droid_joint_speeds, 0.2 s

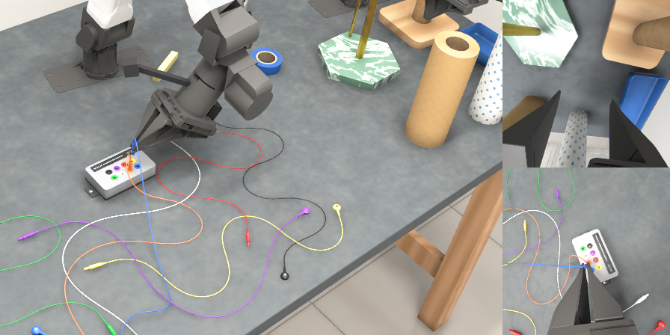R joints 12 13 112 65 122 -72, 345 -370 881, -4 -55 -83, -100 6 1, 5. L joints 0 2 99 77 89 4, 306 293 935, 4 -2 -100, -6 100 -3, 75. Camera 1188 -828 1793, -55 45 -70, 53 84 12

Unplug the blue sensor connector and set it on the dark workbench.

[0.00, 0.00, 0.00, 0.03, 0.00, 0.00, 1.00, 0.00, 0.00, 0.00, 0.00, 0.00, 0.00, 0.00]
